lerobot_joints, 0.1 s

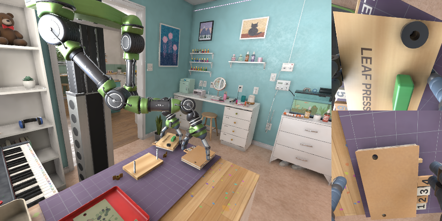R joints -32 34 58 -28 -62 -134, 650 81 939, 0 0 -100, -99 13 0, 123, tips 0 -70 145, 12 70 146, -12 70 147. L joints -8 -13 112 -11 -61 -160, 442 185 894, -1 -3 -100, 99 16 -1, 104, tips 0 61 146, 12 -60 147, -12 -60 147. Torso joints 734. Base. Camera 903 -597 1370, -52 80 -30, 83 56 4
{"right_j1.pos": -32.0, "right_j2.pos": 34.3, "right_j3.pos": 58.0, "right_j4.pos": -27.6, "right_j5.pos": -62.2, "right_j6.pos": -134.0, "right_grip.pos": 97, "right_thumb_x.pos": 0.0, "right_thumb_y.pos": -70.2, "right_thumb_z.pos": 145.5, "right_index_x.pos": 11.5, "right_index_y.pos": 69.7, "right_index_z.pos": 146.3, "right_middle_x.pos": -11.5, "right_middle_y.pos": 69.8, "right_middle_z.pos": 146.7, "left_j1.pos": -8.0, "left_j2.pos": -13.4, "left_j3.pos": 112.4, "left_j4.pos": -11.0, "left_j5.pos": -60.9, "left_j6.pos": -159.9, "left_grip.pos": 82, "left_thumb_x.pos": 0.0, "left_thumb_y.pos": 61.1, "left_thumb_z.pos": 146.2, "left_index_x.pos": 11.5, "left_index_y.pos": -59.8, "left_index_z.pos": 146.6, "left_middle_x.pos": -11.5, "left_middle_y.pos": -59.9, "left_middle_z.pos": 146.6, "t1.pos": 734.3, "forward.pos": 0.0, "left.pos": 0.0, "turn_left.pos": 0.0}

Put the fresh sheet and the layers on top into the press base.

{"right_j1.pos": -32.0, "right_j2.pos": 34.5, "right_j3.pos": 55.0, "right_j4.pos": -28.4, "right_j5.pos": -59.7, "right_j6.pos": -132.5, "right_grip.pos": 97, "right_thumb_x.pos": 0.0, "right_thumb_y.pos": -70.3, "right_thumb_z.pos": 145.4, "right_index_x.pos": 11.5, "right_index_y.pos": 69.3, "right_index_z.pos": 146.1, "right_middle_x.pos": -11.5, "right_middle_y.pos": 69.8, "right_middle_z.pos": 146.4, "left_j1.pos": -8.0, "left_j2.pos": -13.4, "left_j3.pos": 112.5, "left_j4.pos": -10.9, "left_j5.pos": -61.0, "left_j6.pos": -159.9, "left_grip.pos": 71, "left_thumb_x.pos": 0.0, "left_thumb_y.pos": 32.3, "left_thumb_z.pos": 147.3, "left_index_x.pos": 11.5, "left_index_y.pos": -32.4, "left_index_z.pos": 147.5, "left_middle_x.pos": -11.5, "left_middle_y.pos": -32.5, "left_middle_z.pos": 147.4, "t1.pos": 734.4, "forward.pos": 0.1, "left.pos": 0.0, "turn_left.pos": 0.0}
